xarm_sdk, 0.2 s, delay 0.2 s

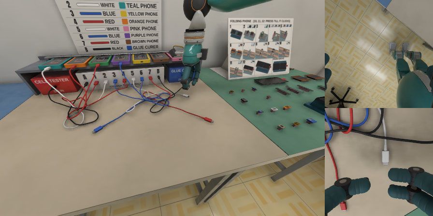R 357 -405 55, -7 0 -100, 23 -97 -1, 20, tips 0 -19 128, 12 19 130, -12 18 130. L 346 331 490, 0 0 -100, 0 -100 0, 126, tips 0 75 145, 12 -74 147, -12 -74 147. Base. Head -46 39. Camera 168 -61 256, 54 -56 -63, -72 -70 0
right.set_servo_cartesian([356.8, -404.7, 55.3, -179.3, 4.1, 13.6])
right.set_gripper_position(137)
right.move_thumb(0.0, -18.8, 128.5)
right.move_index(11.5, 19.0, 129.8)
right.move_middle(-11.5, 18.3, 129.7)
left.set_servo_cartesian([345.8, 330.7, 490.3, -179.9, 0.0, 0.0])
left.set_gripper_position(850)
left.move_thumb(0.0, 75.1, 145.4)
left.move_index(11.5, -74.1, 146.5)
left.move_middle(-11.5, -74.1, 146.5)
base.move(0.0, 0.0, 0.0)
head.move(-45.9, 39.1)

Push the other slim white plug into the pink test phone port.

right.set_servo_cartesian([362.6, -406.4, 53.7, -180.0, 0.5, 14.5])
right.set_gripper_position(150)
right.move_thumb(0.0, -20.6, 129.4)
right.move_index(11.5, 19.2, 131.1)
right.move_middle(-11.5, 19.4, 130.9)
left.set_servo_cartesian([346.0, 330.5, 490.3, -179.9, 0.0, 0.0])
head.move(-45.7, 39.1)
